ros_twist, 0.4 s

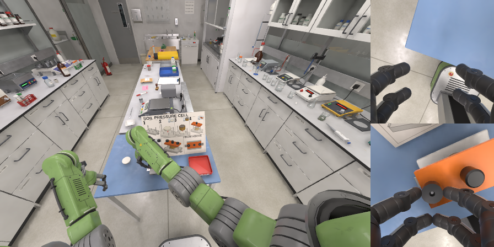R 514 162 96, 0 -1 -100, -37 -93 1, 25, tips 19 -20 145, 18 21 146, -18 7 141, -18 -8 141. L 399 408 109, 0 0 -100, 33 -94 0, 56, tips 18 37 147, 18 -36 146, -18 -36 146, -18 36 146. Base. Camera 116 -8 773, 73 -9 -68, -12 -99 0

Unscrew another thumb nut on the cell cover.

right_twist: {linear: {x: 0.030, y: 0.024, z: 0.001}, angular: {x: 0.01, y: -0.03, z: -2.22}}
right_gripper: {position: 0.026}
right_thumb: {thumb_x: 0.000, thumb_y: 0.000, thumb_z: 0.000}
right_index: {index_x: 0.000, index_y: 0.000, index_z: 0.000}
right_middle: {middle_x: 0.000, middle_y: 0.013, middle_z: 0.003}
right_ring: {ring_x: 0.000, ring_y: -0.012, ring_z: 0.003}
left_twist: {linear: {x: 0.000, y: 0.000, z: 0.000}, angular: {x: 0.00, y: 0.00, z: 0.00}}
left_gripper: {position: 0.057}
left_thumb: {thumb_x: 0.000, thumb_y: 0.000, thumb_z: 0.000}
left_index: {index_x: 0.000, index_y: 0.000, index_z: 0.000}
left_middle: {middle_x: 0.000, middle_y: 0.000, middle_z: 0.000}
left_ring: {ring_x: 0.000, ring_y: 0.000, ring_z: 0.000}
cmd_vel: {linear: {x: 0.000, y: 0.000}, angular: {z: 0.000}}
